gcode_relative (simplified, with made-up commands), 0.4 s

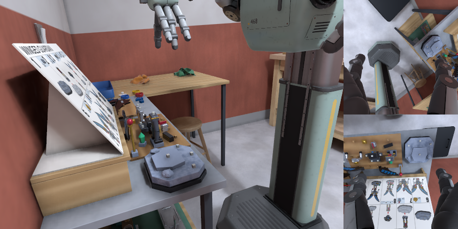R 516 47 332, 0 0 -100, 0 100 0, 126, tips 0 -76 145, 23 102 129, 0 74 147, -23 102 129. L 394 504 305, 19 -26 -95, 67 -67 32, 126, tips 0 76 145, 23 -102 129, 0 -74 147, -23 -102 129. Base. Camera 706 629 345, -29 -89 -34, -94 34 -8

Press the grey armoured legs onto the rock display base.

T2 G91 G1 X6.2 Y0.7 Z-15.9 A-10.3 B2.2 C13.2 S126.1
